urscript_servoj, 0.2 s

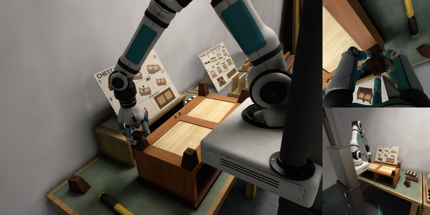R joints -27 22 118 -5 42 25, 466 190 955, -1 -8 -100, 99 10 -2, 29, tips 0 -25 145, 22 -6 145, 6 20 144, -8 20 144, -23 -7 145. Torso joints 714. Base. Camera -134 651 1457, 62 -63 -46, -75 -66 -11
servoj([-0.4689, 0.3885, 2.0612, -0.0898, 0.7390, 0.4320])
rq_move(207)
set_thumb([0.000, -0.025, 0.145])
set_index([0.022, -0.006, 0.145])
set_middle([0.006, 0.020, 0.144])
set_ring([-0.008, 0.020, 0.144])
set_little([-0.023, -0.007, 0.145])
set_torso([0.714])
set_base([0.000, 0.000, 0.0000])

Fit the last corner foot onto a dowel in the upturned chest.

servoj([-0.4691, 0.3826, 2.0628, -0.0915, 0.7362, 0.4336])
rq_move(230)
set_thumb([0.000, -0.024, 0.145])
set_index([0.021, -0.006, 0.145])
set_middle([0.007, 0.019, 0.144])
set_ring([-0.008, 0.019, 0.144])
set_little([-0.022, -0.007, 0.145])
set_base([0.000, 0.000, -0.0001])
